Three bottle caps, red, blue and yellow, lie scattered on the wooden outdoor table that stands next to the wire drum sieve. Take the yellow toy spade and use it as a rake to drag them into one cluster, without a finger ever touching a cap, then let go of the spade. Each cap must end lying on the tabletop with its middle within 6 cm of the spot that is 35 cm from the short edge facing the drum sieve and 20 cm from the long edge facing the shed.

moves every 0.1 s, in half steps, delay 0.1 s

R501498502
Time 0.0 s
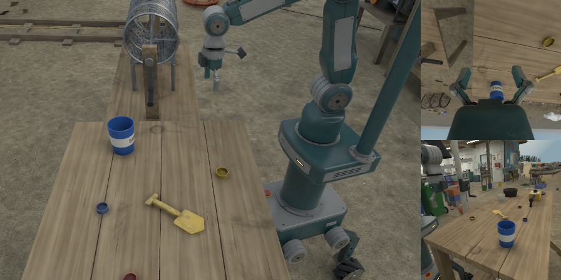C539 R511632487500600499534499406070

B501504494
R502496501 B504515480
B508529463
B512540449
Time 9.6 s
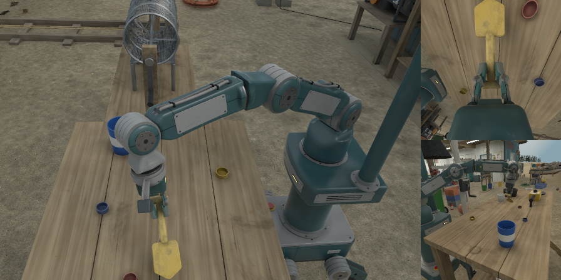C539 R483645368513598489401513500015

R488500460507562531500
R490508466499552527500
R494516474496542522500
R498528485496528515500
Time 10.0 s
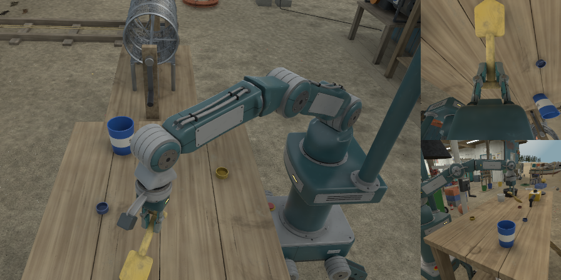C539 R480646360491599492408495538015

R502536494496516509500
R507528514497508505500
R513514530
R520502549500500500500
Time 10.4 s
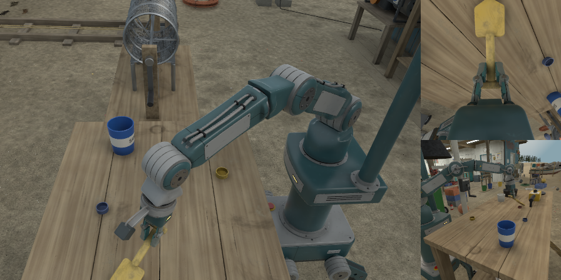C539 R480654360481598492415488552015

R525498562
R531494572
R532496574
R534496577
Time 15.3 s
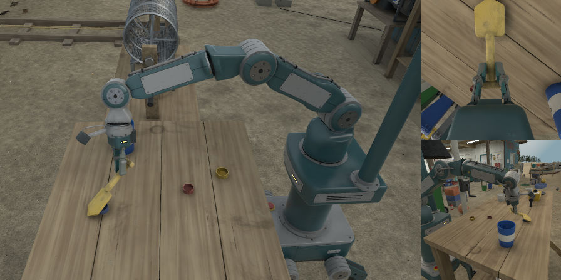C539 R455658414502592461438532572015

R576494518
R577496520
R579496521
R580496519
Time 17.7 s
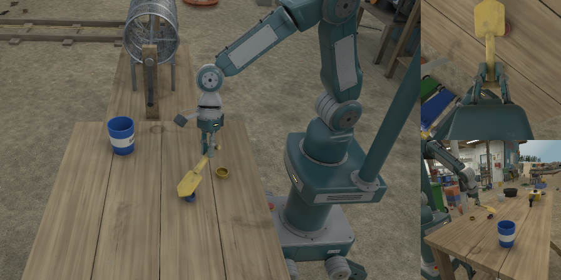C539 R510650426503593462435530570015

R510492501509464513500
R515490500512448516500
R519490499516434519500
R521486497519426521500
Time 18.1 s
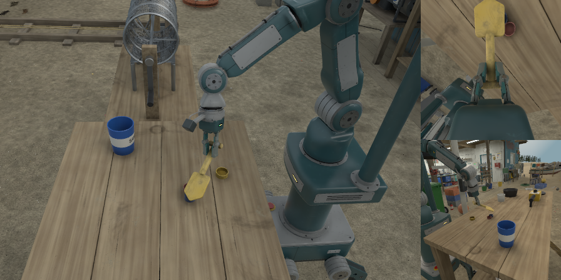C539 R513649426504596472411516542015

R521480497519422521500
R521478497518420519500
R521476497518420517500
R521476497521420516500
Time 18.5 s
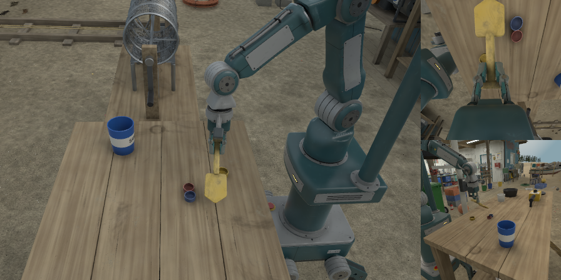C539 R517645425501599488401499485015

R521476497521420514500
R521476497520418511500
R521478499520418511500
R521480499520418511500
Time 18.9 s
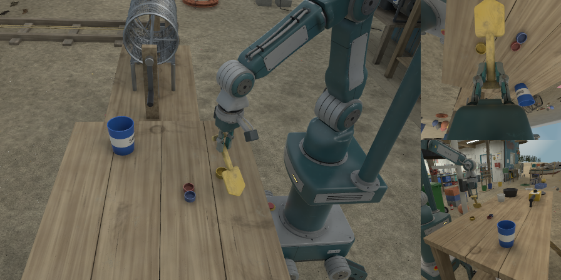C539 R522641424494600502429497430015

R519482497522418510500
R520484495523420508500
R520490495523420506500
R519494497525418507500
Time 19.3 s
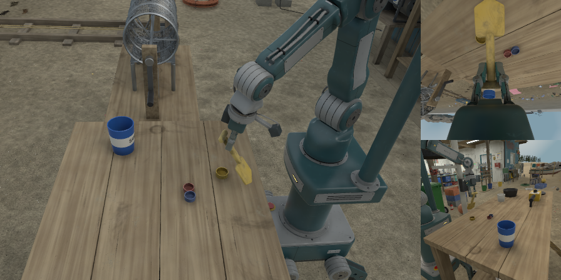C539 R526639423483598512483509402015

R521498497527418507500
R521502497527420507500
R519508497528420505500
R520514495530420504500
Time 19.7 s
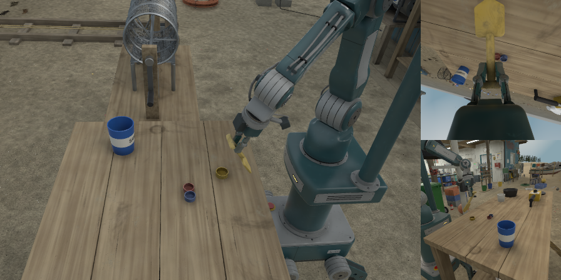C539 R530640422469594516541529413015

R520518495531420506500
R520522495533422507500
R519524497531426506500
R517522496528438505500
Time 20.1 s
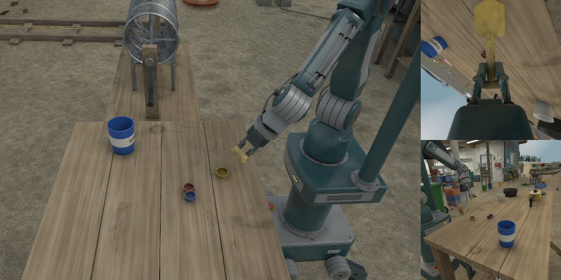C539 R534645420455588516578548459015

R513522497524450504500
R509530498518464503500
R503534497510478503500
R495528488504490501500
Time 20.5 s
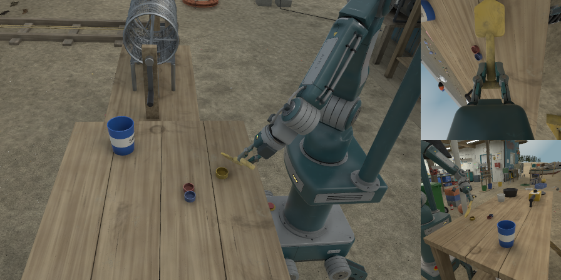C539 R535652419448584513584553490015

R485518480
R472508466
R462500455
R456496445
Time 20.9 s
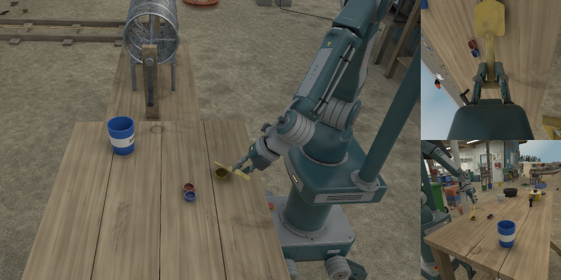C539 R530655412448584513584553491015

R455496443
R458498448
R464498456
R476496471
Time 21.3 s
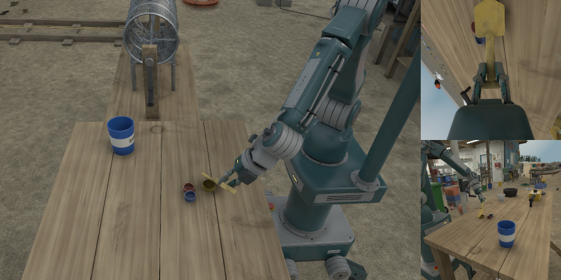C539 R521655401448585513584553491015

R489492487
R500478500
R506466508
R508464510
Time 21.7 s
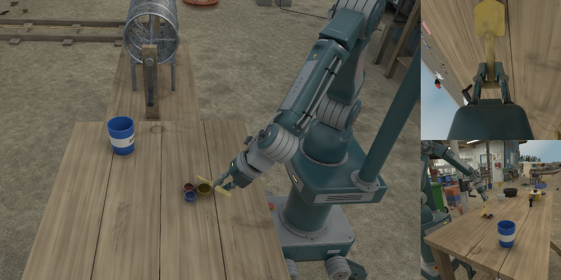C539 R519651399448584513584553491015

R506470508
R503482505
hold
hold
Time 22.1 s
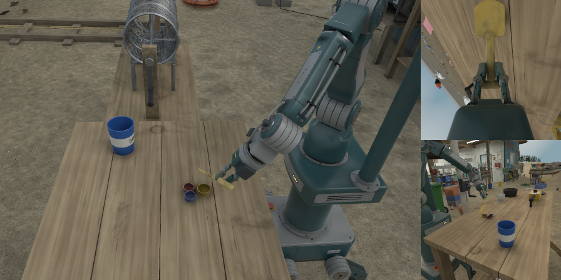C539 R520648399448584513584553491015

hold
R502498501504496501500
R501500498508490502500
R500504494514480502500
R498510491522468502500
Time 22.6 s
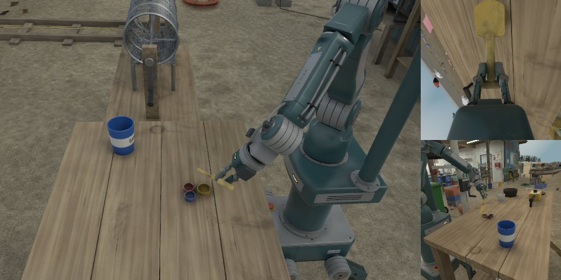C539 R520648399447583514584554498015

R495518486532454502500
R494524482541442502500
R495528478545436503500
R495530478549434502500
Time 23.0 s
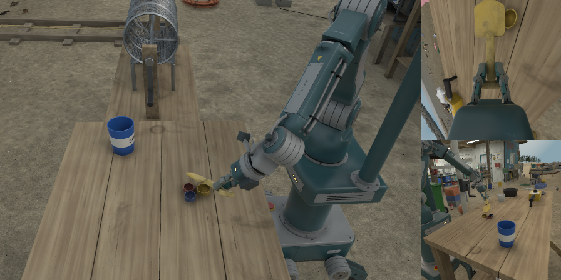C539 R518653395440579514576550542015

R493534478551432503500
R493536478549432502500
R495536480547436502500
R495534480545442501500
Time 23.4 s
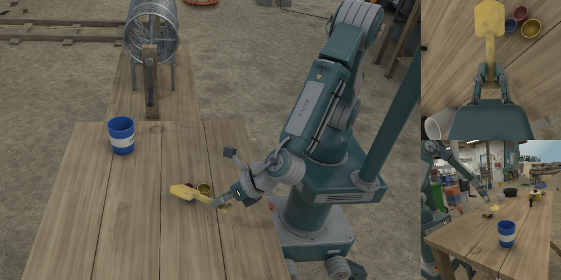C539 R517661390433573510541526588015

R496530484537454501500
R499526489527466501500
R499526496516478500500
R500526500508488500500
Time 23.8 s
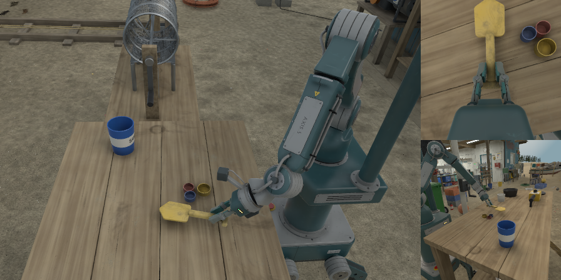C539 R516669386430571506510502599015

R501524502
R501518502
R502512501
R502504501
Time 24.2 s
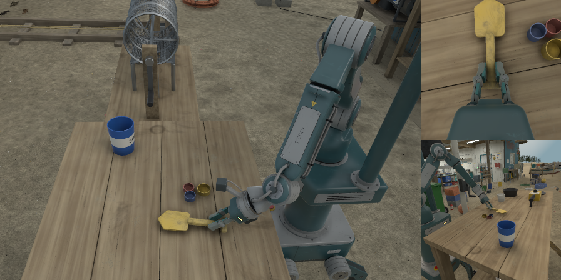C539 R515674386430571505507500600015

hold
hold
R501496502500500500523
hold
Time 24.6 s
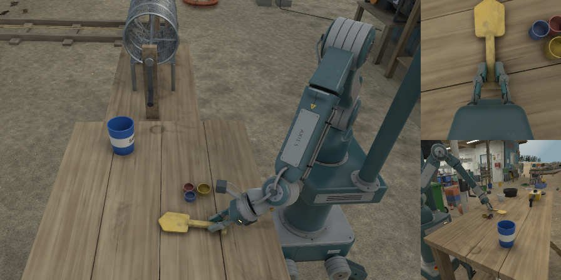C539 R515675386430571505507500600015

hold
hold
R501496502
R501488502
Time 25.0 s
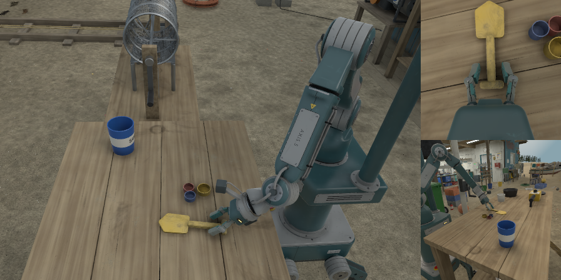C539 R515675386430571505507500600038

R501478502
R503456503
R505434505499500502532
R516418510
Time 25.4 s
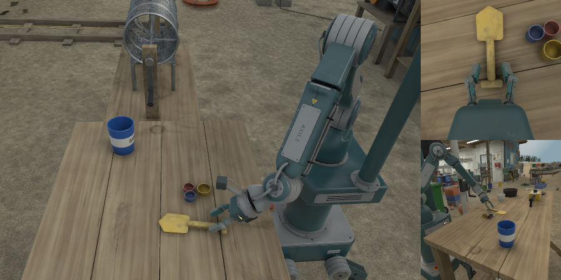C539 R516668386430571505507500600038

R528414518
R538426522
R542446523
R532470519
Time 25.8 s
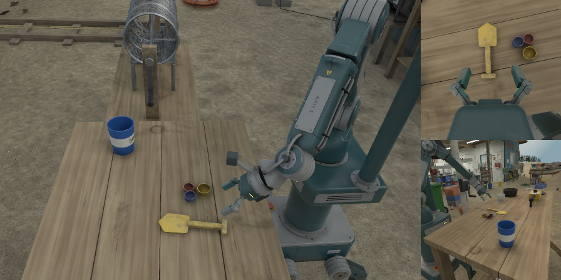C539 R522652390429570505507500600070

R519486513
R509494506
hold
hold
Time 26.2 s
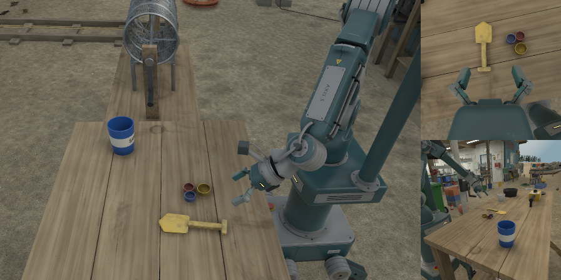C539 R525650392429570505507500600070

hold
hold
hold
hold
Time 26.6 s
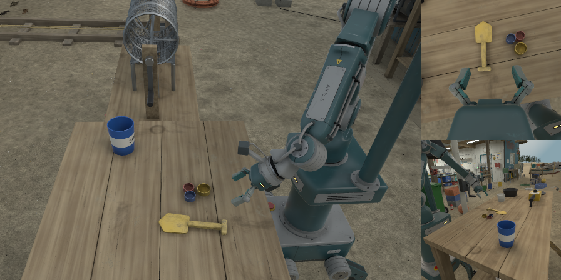C539 R525650392429570505507500600070

hold
hold
hold
hold
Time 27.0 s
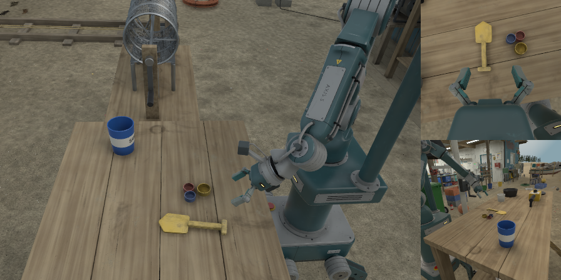C539 R525650392429570505507500600070

done
